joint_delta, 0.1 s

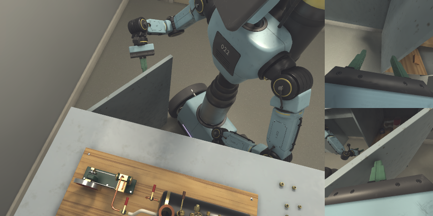R joints 1 34 8 128 -96 86 -39, 357 -197 828, 27 78 -57, 94 -33 -1, 0. L joints 13 37 -89 92 -30 -93 -47, 263 295 481, 63 55 -55, 64 -76 -2, 70. Torso joints 154. Camera 618 383 1666, -25 -40 -88, -87 50 2

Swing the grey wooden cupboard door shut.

R515461423558407481582500 L500501500501500500500500
